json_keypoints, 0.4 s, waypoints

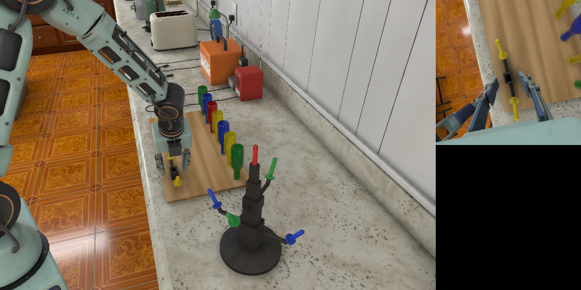R 479 125 59, 13 31 -94, 92 -40 0, 55. Base. Camera 101 -559 680, 51 64 -58, 77 -64 -2
{"arm": {"points": [463.4, 87.2, 171.6, 444.7, 139.8, 58.9, 513.8, 110.1, 58.7]}, "base": [0.0, 0.0, 0.000]}

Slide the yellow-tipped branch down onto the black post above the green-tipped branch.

{"arm": {"points": [465.3, 93.9, 151.1, 448.1, 147.0, 38.5, 517.0, 116.8, 38.8]}}
